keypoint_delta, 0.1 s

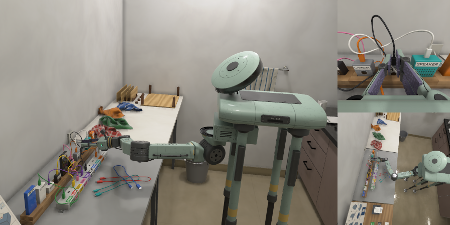R -461 812 1816, -98 15 12, 13 0 99, 11. Base. Camera 1734, 1 31 95, 100 -4 0

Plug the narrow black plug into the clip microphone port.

R500499500498501486501501514 B500500500
